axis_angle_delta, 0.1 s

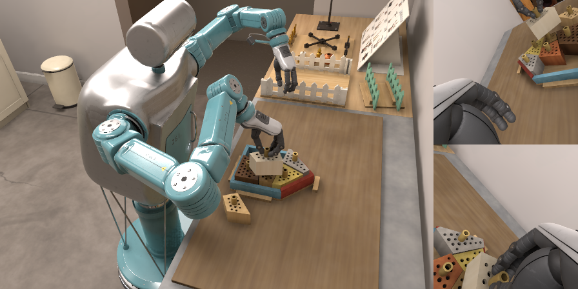R 464 -65 175, 0 2 -100, 99 16 0, 8, tips 15 33 124, 24 56 126, 6 57 125. L 441 276 178, 0 -1 -100, -71 70 -1, 32, tips 15 -23 124, 24 -70 125, 7 -70 125. Base. Camera 637 -829 845, -30 71 -63, 94 33 -7

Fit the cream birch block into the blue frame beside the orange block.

right position: -0.4 5.1 0.0; rotation: 0.00 -0.03 -1.00 14.5; gripper: 0.0; thumb: 0.1 0.8 -0.2; index: -0.1 -0.5 -0.2; middle: 0.0 -0.4 -0.1
left position: 0.0 0.6 0.2; rotation: 0.17 0.07 0.98 1.9; gripper: 3.2; thumb: 0.0 0.0 0.0; index: 0.0 0.0 0.0; middle: 0.0 0.0 0.0
base: 0.0 0.0 0.0
